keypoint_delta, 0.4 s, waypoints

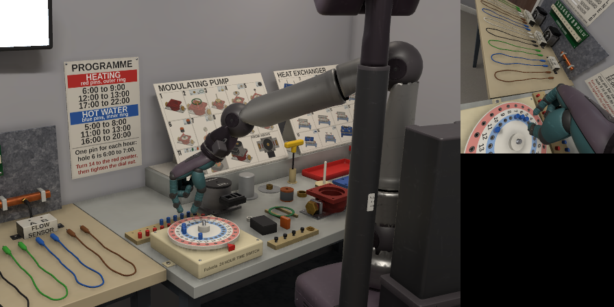R -93 478 1181, 0 100 0, -99 0 11, 7, tips 15 31 124, 15 63 126, 7 43 74, -10 41 65, -22 39 59. Base. Camera 585, 0 28 96, 100 -1 0

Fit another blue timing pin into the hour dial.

R433514605496500498506499505t500499500i500500500m500500500r500500501l501500499
